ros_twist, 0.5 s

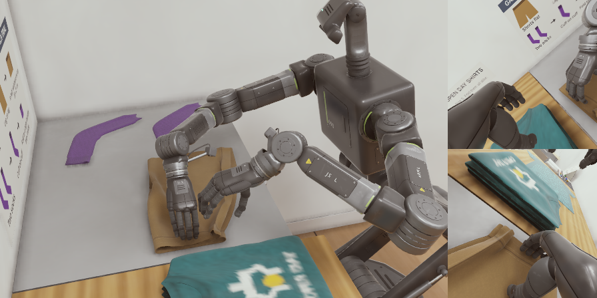R 580 98 824, 0 0 -100, 7 100 0, 65, tips 15 7 125, 21 87 125, 4 87 126, -13 88 122, -27 89 109. L 536 281 992, 25 -6 -97, -95 20 -26, 59, tips 15 -10 124, 21 -84 126, 4 -84 125, -13 -84 122, -28 -86 109. Base. Camera 789 1277 1746, -22 -84 -50, -96 29 -5

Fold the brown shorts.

right_twist: {linear: {x: -0.001, y: -0.001, z: -0.016}, angular: {x: 0.00, y: 0.00, z: 0.00}}
right_gripper: {position: 0.065}
right_thumb: {thumb_x: 0.000, thumb_y: 0.000, thumb_z: 0.000}
right_index: {index_x: 0.000, index_y: 0.000, index_z: 0.000}
right_middle: {middle_x: 0.000, middle_y: 0.000, middle_z: 0.000}
right_ring: {ring_x: 0.000, ring_y: 0.000, ring_z: 0.000}
right_little: {little_x: 0.000, little_y: 0.000, little_z: 0.000}
left_twist: {linear: {x: -0.001, y: 0.000, z: 0.000}, angular: {x: 0.00, y: 0.00, z: 0.00}}
left_gripper: {position: 0.059}
left_thumb: {thumb_x: 0.000, thumb_y: 0.000, thumb_z: 0.000}
left_index: {index_x: 0.000, index_y: 0.000, index_z: 0.000}
left_middle: {middle_x: 0.000, middle_y: 0.000, middle_z: 0.000}
left_ring: {ring_x: 0.000, ring_y: 0.000, ring_z: 0.000}
left_little: {little_x: 0.000, little_y: 0.000, little_z: 0.000}
cmd_vel: {linear: {x: 0.000, y: 0.000}, angular: {z: 0.000}}
